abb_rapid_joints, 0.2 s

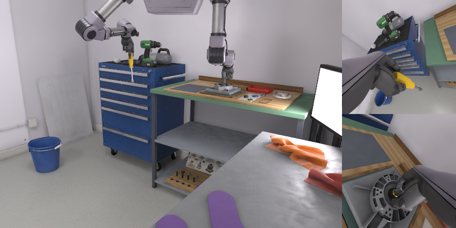R joints -11 1 101 3 -53 -3, 416 -273 916, 0 0 -100, 100 4 0, 15, tips 15 26 125, 22 67 126, 5 44 67, -12 41 60, -27 39 54. L joints -36 40 139 7 -67 44, 321 360 1088, 0 0 -100, -98 -17 0, 20, tips 15 -27 124, 22 -63 125, 5 -62 125, -12 -43 56, -28 -40 50. Torso joints 663. Base. Camera -1446 -301 1243, 94 20 -29, 21 -98 1
T_ROB_R: MoveAbsJ [-11.3,1.1,101.4,2.7,-53.0,-2.7], vmax, fine, tool0;
T_ROB_R: g_MoveTo 14.7;
T_ROB_R: Set_thumb [14.7,25.8,124.5];
T_ROB_R: Set_index [22.3,67.1,125.6];
T_ROB_R: Set_middle [5.0,43.9,66.7];
T_ROB_R: Set_ring [-11.5,41.1,59.7];
T_ROB_R: Set_little [-27.5,39.1,54.3];
T_ROB_L: MoveAbsJ [-35.6,40.5,139.3,7.4,-67.1,43.6], vmax, fine, tool0;
T_ROB_L: g_MoveTo 20.2;
T_ROB_L: Set_thumb [14.7,-27.5,124.3];
T_ROB_L: Set_index [21.9,-63.1,125.1];
T_ROB_L: Set_middle [5.0,-62.3,125.0];
T_ROB_L: Set_ring [-11.8,-42.8,55.7];
T_ROB_L: Set_little [-27.7,-40.1,50.5];
Set_torso [663.2];
Set_base [0.0,0.0,0.0];

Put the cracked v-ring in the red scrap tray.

T_ROB_R: MoveAbsJ [-10.5,5.4,102.7,15.3,-56.2,-16.8], vmax, fine, tool0;
T_ROB_R: g_MoveTo 0.2;
T_ROB_R: Set_thumb [15.4,31.1,123.6];
T_ROB_R: Set_index [21.3,60.5,124.0];
T_ROB_R: Set_middle [5.0,43.9,67.0];
T_ROB_R: Set_ring [-11.4,41.1,59.6];
T_ROB_R: Set_little [-27.2,39.1,54.2];
T_ROB_L: MoveAbsJ [-35.7,40.6,139.3,7.4,-67.0,43.8], vmax, fine, tool0;
T_ROB_L: g_MoveTo 5.5;
T_ROB_L: Set_thumb [20.0,-65.4,107.4];
T_ROB_L: Set_index [19.9,-39.1,114.2];
T_ROB_L: Set_middle [5.0,-47.3,117.3];
T_ROB_L: Set_ring [-11.7,-42.8,55.6];
T_ROB_L: Set_little [-27.5,-40.2,50.4];
Set_base [0.0,0.1,0.0];
